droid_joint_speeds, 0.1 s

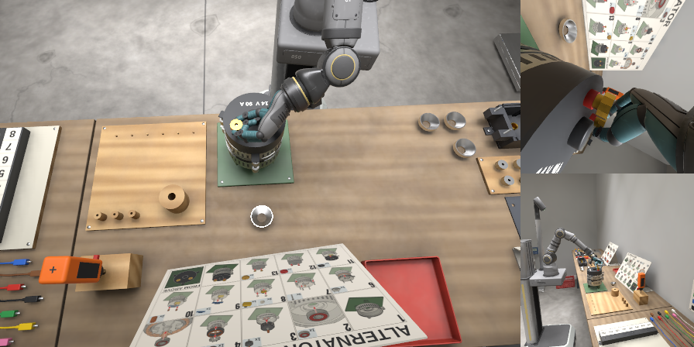R joints 14 20 17 114 -95 58 55, 506 -165 188, -15 -86 -48, 99 -17 0, 10, tips 13 22 104, 13 53 105, 5 37 58. Torso joints 569. Base. Camera 782 -99 674, -35 -2 -94, -9 100 1

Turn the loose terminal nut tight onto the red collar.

[-0.09, 0.25, 0.01, -0.40, 0.40, 0.41, -0.17, 1.00, 0.000, 0.000, 0.000, 0.000, 0.000, 0.000, 0.000, 0.000, 0.000, 0.000, 0.000, 0.000, 0.00]
